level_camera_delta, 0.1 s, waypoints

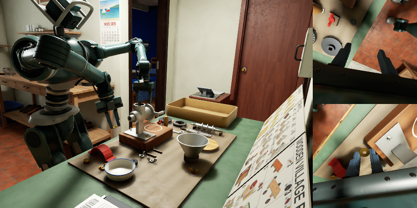R -178 347 880, 25 97 -5, 88 -20 43, 23. L -65 316 1154, 0 100 1, -95 0 30, 62. Base. Camera 450, 1 27 96, 100 -3 0

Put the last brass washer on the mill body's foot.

R513495515491470496497 L500500500500500500501 B500500500
